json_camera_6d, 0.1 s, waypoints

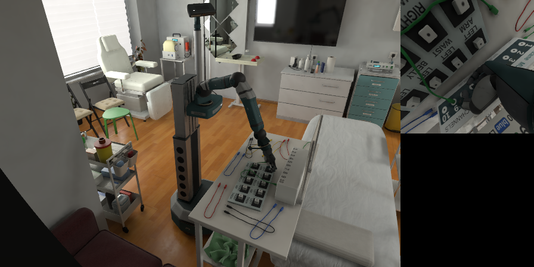R 433 230 1555, 4 85 -52, 63 38 68, 9, tips 17 30 106, 17 65 108, 6 44 73. Base. Camera 1915, -3 -87 -49
{"arm": {"position": [0.433, 0.230, 1.555], "rotation": [-0.776, 0.352, 0.523, 0.629, 0.382, 0.677], "gripper": 0.009, "thumb": [0.017, 0.030, 0.106], "index": [0.017, 0.065, 0.108], "middle": [0.006, 0.044, 0.073]}, "base": [0.000, 0.000, 0.000]}

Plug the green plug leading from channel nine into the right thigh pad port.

{"arm": {"position": [0.436, 0.224, 1.572], "rotation": [-0.675, 0.313, 0.668, 0.737, 0.323, 0.594], "gripper": 0.009, "thumb": [0.017, 0.031, 0.106], "index": [0.018, 0.065, 0.108], "middle": [0.006, 0.044, 0.073]}, "base": [0.000, 0.000, 0.000]}
